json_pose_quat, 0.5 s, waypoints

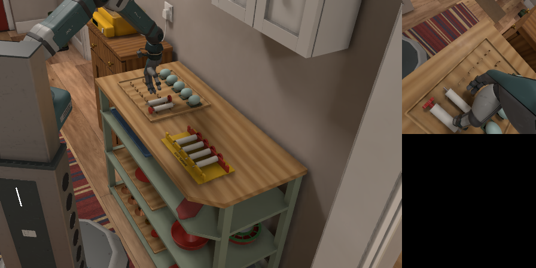R 484 -340 78, -48 -36 -80, 65 47 -60, 66, tips 15 6 124, 21 87 126, 4 87 125. Base. Camera -1063 -580 976, 81 1 -59, 6 -100 6
{"arm": {"position": [0.484, -0.340, 0.078], "rotation": [0.142, -0.429, -0.846, 0.283], "gripper": 0.066, "thumb": [0.015, 0.006, 0.124], "index": [0.021, 0.087, 0.126], "middle": [0.004, 0.087, 0.125]}, "base": [0.000, 0.000, 0.000]}

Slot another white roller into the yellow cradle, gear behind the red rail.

{"arm": {"position": [0.479, -0.342, 0.048], "rotation": [0.144, -0.434, -0.843, 0.282], "gripper": 0.041, "thumb": [0.015, 0.020, 0.124], "index": [0.021, 0.077, 0.126], "middle": [0.004, 0.074, 0.125]}}
